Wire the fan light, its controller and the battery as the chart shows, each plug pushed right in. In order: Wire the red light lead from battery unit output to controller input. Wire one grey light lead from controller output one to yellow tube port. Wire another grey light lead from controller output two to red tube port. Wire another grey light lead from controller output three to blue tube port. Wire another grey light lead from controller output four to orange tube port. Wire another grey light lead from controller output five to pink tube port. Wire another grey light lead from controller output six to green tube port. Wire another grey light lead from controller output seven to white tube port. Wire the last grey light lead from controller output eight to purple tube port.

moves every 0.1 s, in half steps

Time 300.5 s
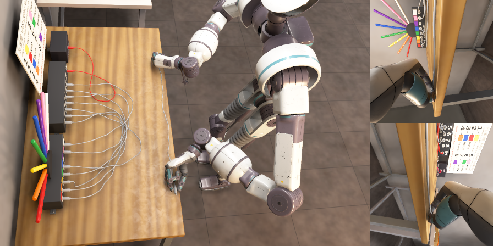C558 R523898597479551584402487483000t519547651i524574654m509555579e611855659 L550897408504549413598514512003t519459652i524427653m509444578e653843381

L496504499t502505500i499493501m500500508
Lt502508501i498489502m500501508
Lt502509501i498488502
Lt504509502i499492501m500500503
L500500500t505509502i500498500m500500503
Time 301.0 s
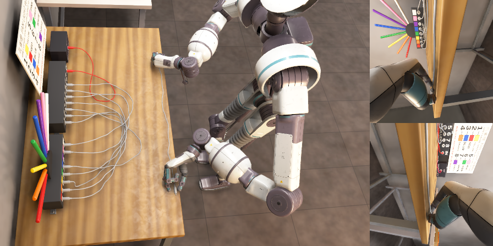C558 R523898597479551584402487483000t519547651i524573654m509555579e611855659 L549898408503550413598513512013t518464652i523416655m509445588e653843381

L502498500t505509502i500501500
L502490500t505507501m500500503e495492493
L500478500t504503500m500500503
L498464500t500498500
L498460500t498496500
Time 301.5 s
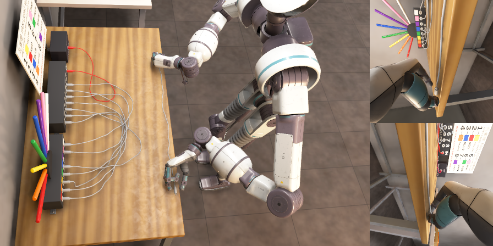C558 R523898597479550584402487483000t519547652i524573654m509555579e611855659 L550893408503550413598513511021t524472654i523416655m509446592e652841379

R502508502t503513496m500501499 L498472500t498495500
hold
hold
hold
hold
L500494502t499498500i500502500
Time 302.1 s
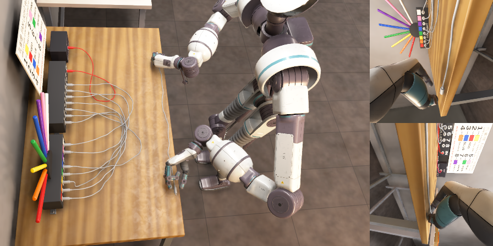C558 R523898597479551584402487483000t519547652i524573654m509556578e610855659 L549889408504550413598513512016t522467654i523416655m509446593e652840379

L500486502t500494499i501505500
L500482500
L500484500t500495500i501505500
Lt500499500i500502500
Lt500493498i501507498m500500498
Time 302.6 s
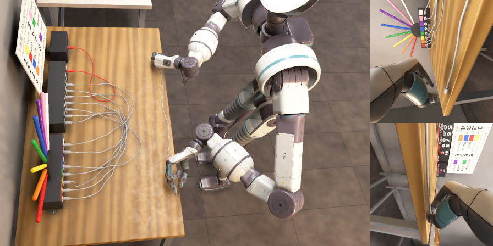C558 R523898597479551584402487483000t519547652i524573654m509556578e610855659 L550886408503550413598513512007t522461653i524422655m509446593e652839378

L498500500t500499500i500502500m499500500
Lt500497499i500504499
Lt500495499i500505499m500500499
L500510500t500497499i500503499m500500499
L498522500t500502501i500497501m501500500
